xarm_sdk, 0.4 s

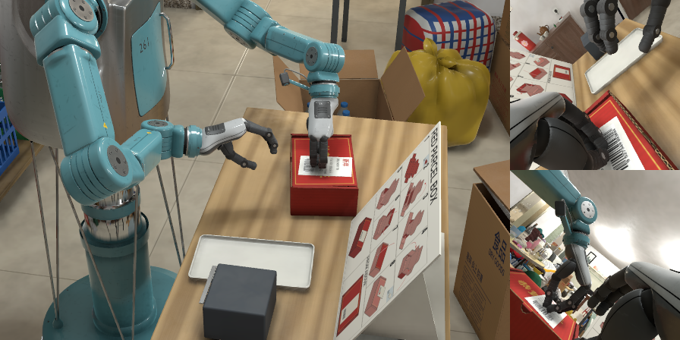R 400 -122 134, 67 22 -70, 67 22 71, 42, tips 15 18 124, 21 75 126, 4 75 125. L 508 -45 84, 0 2 -100, -19 98 2, 0, tips 16 -42 122, 21 -53 123, 4 -55 123. Base. Camera 660 -1488 1020, -16 82 -55, 98 20 0
right.set_servo_cartesian([399.7, -121.9, 133.6, 134.8, 0.1, 108.3])
right.set_gripper_position(368)
right.move_thumb(15.0, 18.5, 124.3)
right.move_index(20.8, 74.8, 125.5)
right.move_middle(4.0, 75.2, 125.3)
left.set_servo_cartesian([507.5, -44.9, 84.2, 179.1, 0.1, -168.8])
left.set_gripper_position(0)
left.move_thumb(15.8, -42.2, 122.0)
left.move_index(21.1, -53.1, 123.4)
left.move_middle(4.3, -54.8, 123.4)
base.move(0.0, 0.0, 0.0)

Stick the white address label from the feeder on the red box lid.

right.set_servo_cartesian([400.0, -121.8, 133.8, 134.8, 0.1, 108.3])
right.set_gripper_position(367)
right.move_thumb(15.1, 18.3, 124.3)
right.move_index(20.6, 74.9, 125.5)
right.move_middle(4.0, 75.3, 125.2)
left.set_servo_cartesian([533.1, -41.4, 98.6, 178.9, 0.0, -168.7])
left.set_gripper_position(33)
left.move_thumb(15.3, -36.7, 124.8)
left.move_index(21.6, -56.5, 126.0)
left.move_middle(4.3, -57.0, 125.6)
base.move(0.1, 0.0, 0.0)
